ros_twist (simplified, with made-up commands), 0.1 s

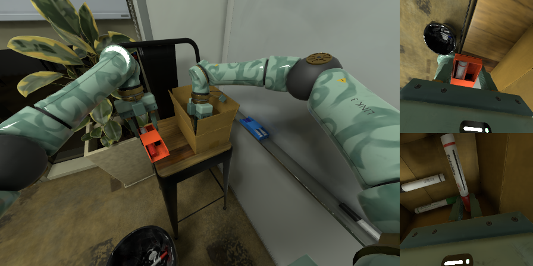R 609 -165 838, -19 14 -97, -98 -10 18, 17. L 619 24 887, -19 -4 -98, 21 -98 0, 55. Base. Head -20 43. Camera 227 -29 1202, 68 -26 -68, -35 -94 0

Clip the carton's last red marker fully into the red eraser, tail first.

right_twist: {linear: {x: 0.041, y: 0.002, z: 0.225}, angular: {x: 0.00, y: -0.14, z: 0.00}}
right_gripper: {position: 0.009}
left_twist: {linear: {x: 0.000, y: 0.000, z: 0.000}, angular: {x: 0.00, y: 0.00, z: 0.00}}
left_gripper: {position: 0.044}
cmd_vel: {linear: {x: 0.000, y: 0.000}, angular: {z: 0.00}}
head: {pan: 0.00, tilt: 0.00}
